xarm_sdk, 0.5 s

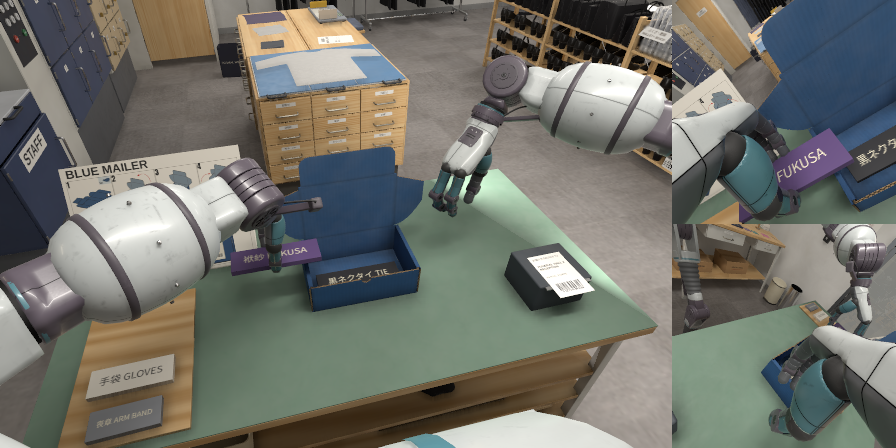R 736 -141 998, 0 0 -100, -42 91 0, 40, tips 22 28 153, 30 88 155, 6 88 154. L 720 263 962, -1 0 -100, -100 0 1, 51, tips 22 -22 153, 30 -93 155, 6 -94 155. Base. Camera 89 253 1535, 76 -14 -64, -21 -98 -3
right.set_servo_cartesian([736.3, -140.6, 998.5, -179.9, -0.3, -155.1])
right.set_gripper_position(286)
right.move_thumb(21.6, 27.9, 153.2)
right.move_index(29.8, 88.1, 154.6)
right.move_middle(5.5, 88.4, 154.2)
left.set_servo_cartesian([720.4, 263.1, 961.8, 179.6, 0.1, -89.9])
left.set_gripper_position(366)
left.move_thumb(21.5, -21.9, 153.1)
left.move_index(30.2, -93.2, 154.6)
left.move_middle(5.6, -93.9, 154.6)
base.move(0.0, 0.0, 0.0)

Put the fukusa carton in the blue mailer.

right.set_servo_cartesian([736.2, -140.7, 998.0, -179.9, -0.2, -155.1])
right.set_gripper_position(283)
right.move_thumb(21.8, 28.1, 153.2)
right.move_index(30.0, 87.3, 154.7)
right.move_middle(5.3, 88.5, 154.1)
left.set_servo_cartesian([727.9, 136.2, 958.8, 179.6, 0.1, -89.9])
left.set_gripper_position(259)
left.move_thumb(23.3, -46.4, 148.0)
left.move_index(29.9, -76.1, 151.5)
left.move_middle(5.8, -84.9, 152.4)
